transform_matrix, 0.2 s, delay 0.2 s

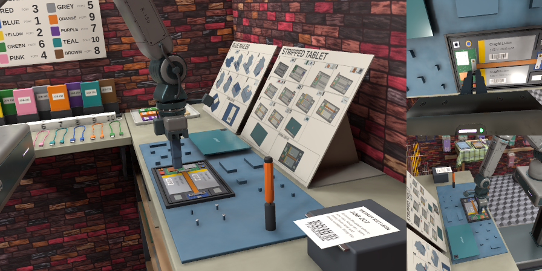R 495 160 35, 0 0 -100, 6 -100 0, 6. Base. Camera 406 -747 359, 17 95 -28, 98 -19 -8
matrix: 0.998 0.058 -0.002 0.495 0.058 -0.998 0.000 0.160 -0.002 0.000 -1.000 0.035; gripper: 0.006
base: 0.000 0.000 0.000

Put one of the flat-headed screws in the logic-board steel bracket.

matrix: 0.998 0.058 -0.002 0.495 0.058 -0.998 0.000 0.159 -0.002 0.000 -1.000 0.028; gripper: 0.007
